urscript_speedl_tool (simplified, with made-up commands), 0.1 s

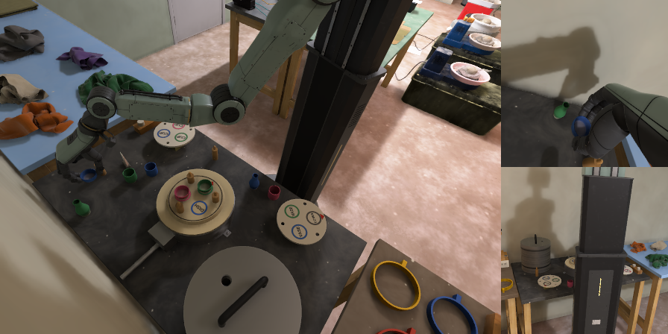R -468 689 500, -1 100 0, -89 -1 -45, 39, tips 20 25 149, 31 84 150, 9 84 150, -14 50 68. Base. Camera 816, 6 78 63, 100 -8 0

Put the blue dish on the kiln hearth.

speedl(in_tool([0.151, -0.086, -0.032, -0.01, 0.00, -0.71]), a=5)
rq_move(200)
set_thumb([0.000, 0.000, 0.000])
set_index([0.000, 0.000, 0.000])
set_middle([0.000, 0.000, 0.000])
set_ring([0.000, 0.000, 0.000])
set_base([0.000, 0.000, 0.00])
